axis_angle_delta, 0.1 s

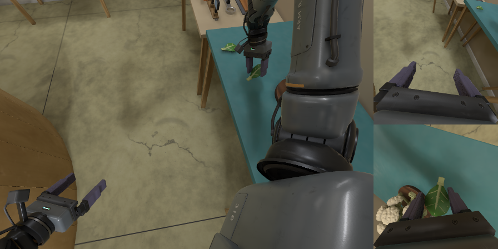R 171 -639 84, -42 18 -89, 83 -32 -45, 59. L 463 68 125, 20 -72 -66, -94 -33 7, 94. Base. Camera 189 -52 609, 21 -36 -91, -87 -50 0

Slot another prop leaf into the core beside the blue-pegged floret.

right position: 0.3 1.0 0.5; rotation: -0.73 0.68 -0.10 5.2; gripper: 5.8
left position: 0.1 0.1 0.0
base: 0.0 0.0 0.0
